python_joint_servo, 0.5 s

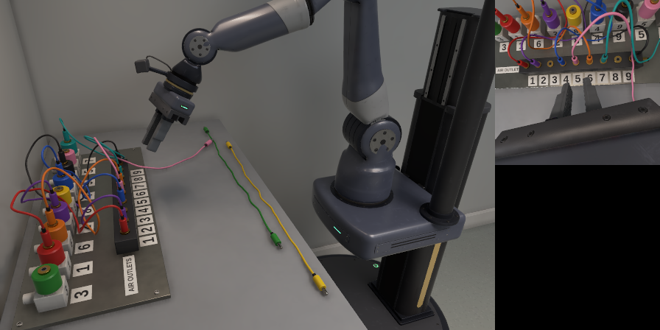R joints 7 21 87 13 41 -28, 589 -27 143, 54 9 -84, 22 -97 4, 21. Torso joints 354. Base. Camera 625 751 498, -27 -84 -48, -95 31 0
arm.servo_j([0.116, 0.358, 1.521, 0.235, 0.715, -0.487])
arm.gripper.move(0.021)
torso.move(0.354)
base.move(0.000, 0.000, 0.000)

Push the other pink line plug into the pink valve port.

arm.servo_j([0.185, 0.350, 1.311, -0.025, 1.288, -0.596])
